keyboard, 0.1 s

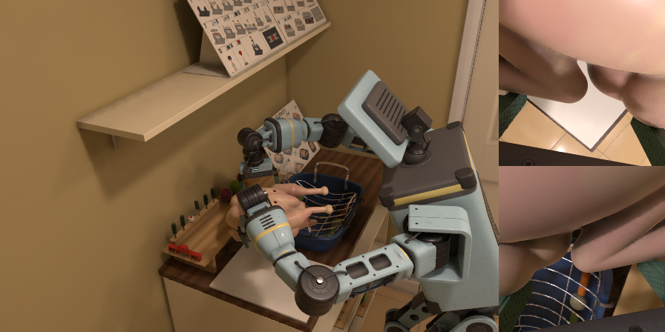R -13 852 1310, 14 99 -7, -99 14 6, 110. L -9 878 1077, 14 94 30, 99 -16 2, 110. Base. Camera 1097, -3 49 87, 100 7 0

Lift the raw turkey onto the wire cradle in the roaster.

R> r1 w3 q2 x1 L> d5 r1 w3 q1 x1
